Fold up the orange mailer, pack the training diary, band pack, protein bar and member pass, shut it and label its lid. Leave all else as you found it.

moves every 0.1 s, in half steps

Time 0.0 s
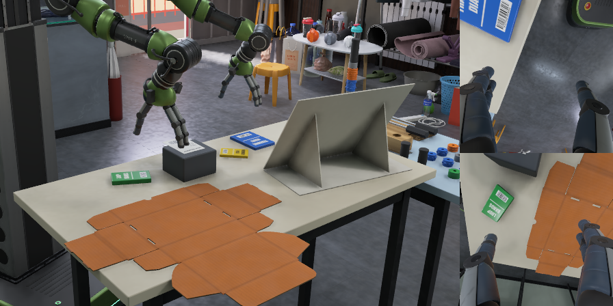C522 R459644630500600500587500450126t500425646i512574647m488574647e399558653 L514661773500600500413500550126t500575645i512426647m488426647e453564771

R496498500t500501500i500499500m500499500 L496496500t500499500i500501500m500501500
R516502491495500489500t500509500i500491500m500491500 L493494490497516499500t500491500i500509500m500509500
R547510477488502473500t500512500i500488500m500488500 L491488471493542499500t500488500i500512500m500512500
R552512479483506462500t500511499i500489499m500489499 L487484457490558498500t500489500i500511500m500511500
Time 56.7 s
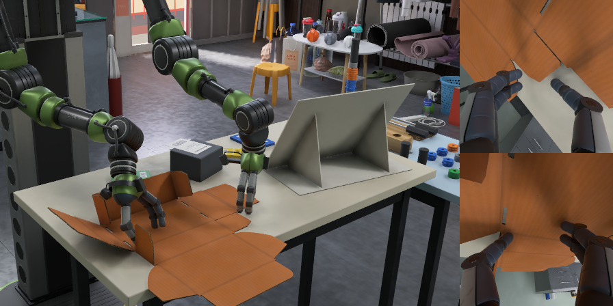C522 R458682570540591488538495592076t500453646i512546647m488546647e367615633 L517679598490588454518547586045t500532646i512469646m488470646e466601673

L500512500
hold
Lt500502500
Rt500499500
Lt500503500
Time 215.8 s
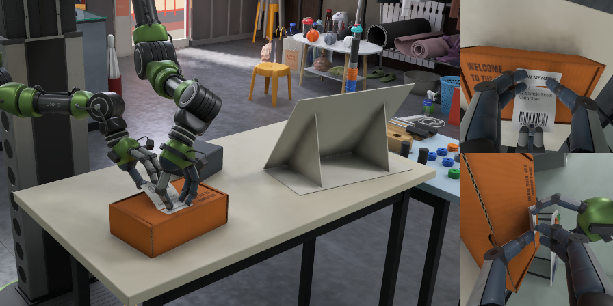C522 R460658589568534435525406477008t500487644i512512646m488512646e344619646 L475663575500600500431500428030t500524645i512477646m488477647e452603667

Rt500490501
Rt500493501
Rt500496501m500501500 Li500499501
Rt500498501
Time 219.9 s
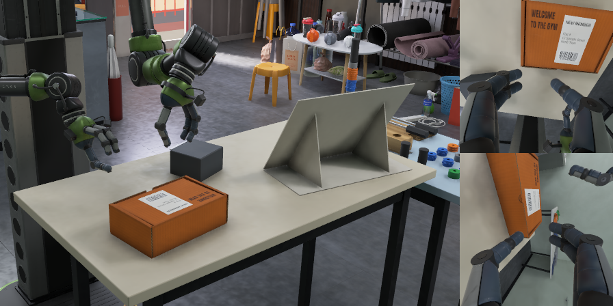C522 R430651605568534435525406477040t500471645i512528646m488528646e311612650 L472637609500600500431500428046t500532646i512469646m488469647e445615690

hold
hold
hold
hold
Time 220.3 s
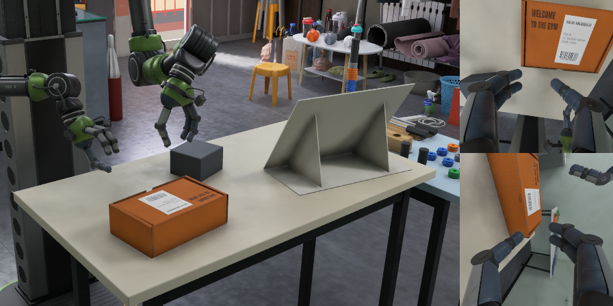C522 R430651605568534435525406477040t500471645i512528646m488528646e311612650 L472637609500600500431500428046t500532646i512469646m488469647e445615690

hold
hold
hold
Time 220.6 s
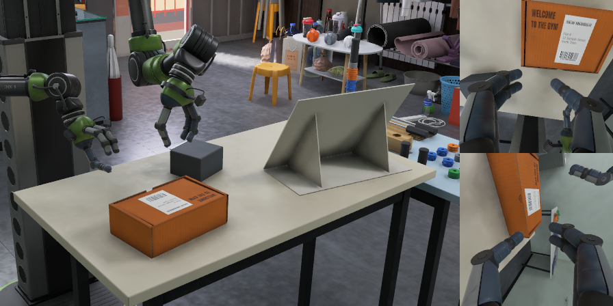C522 R430651605568534435525406477040t500471645i512528646m488528646e311612650 L472637609500600500431500428046t500532646i512469646m488469647e445615690

hold
hold
hold
hold
L499498503
done
